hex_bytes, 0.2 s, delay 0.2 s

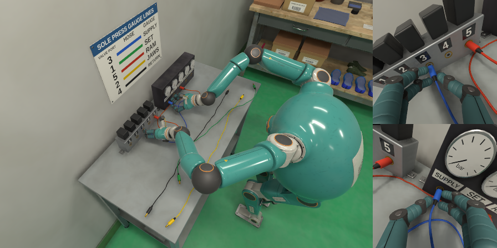R -67 899 859, -76 54 36, 12 -42 90, 13, tips 0 -13 145, 12 21 146, -12 13 145. L -179 898 661, -70 55 46, 71 42 57, 12, tips 0 13 145, 12 -20 146, -12 -12 144. Base. Camera 945, 0 78 62, 100 -1 0

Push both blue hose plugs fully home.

7FD8047FF8007F47EDDF48008008008008008008008218097FF7FF7F97F77FB806E028008008008008008008007E080A800800800
